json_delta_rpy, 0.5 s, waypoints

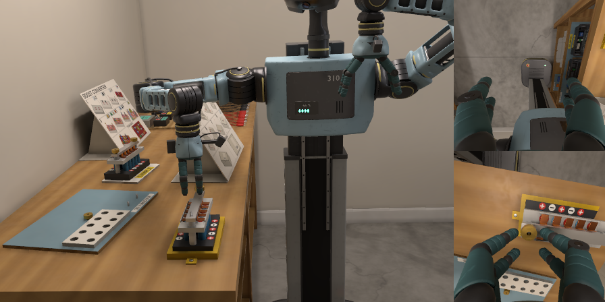R 404 -348 974, 0 0 -100, 98 17 0, 32, tips 19 -24 131, 19 24 131, -19 24 131, -19 -24 131. L 308 101 1187, 0 0 -100, 0 -100 0, 112, tips 19 66 131, 19 -66 131, -19 -66 131, -19 66 131. Base. Camera 1532 -133 1390, -96 -10 -28, -9 99 -5

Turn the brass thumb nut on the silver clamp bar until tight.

{"right": {"position": {"x": 3.1, "y": 0.5, "z": 0.0}, "rotation": {"roll": 0.0, "pitch": 0.0, "yaw": 10.9}, "grip": 0.26, "thumb": {"thumb_x": 0.0, "thumb_y": 2.6, "thumb_z": 0.0}, "index": {"index_x": 0.0, "index_y": -2.5, "index_z": 0.0}, "middle": {"middle_x": 0.0, "middle_y": -2.4, "middle_z": 0.0}, "ring": {"ring_x": 0.0, "ring_y": 2.0, "ring_z": 0.0}}, "left": {"position": {"x": 0.1, "y": 0.0, "z": 0.0}, "rotation": {"roll": 0.0, "pitch": 0.1, "yaw": 0.0}}, "base": {"forward": 0.1, "left": 0.0, "turn_left": 0.0}}
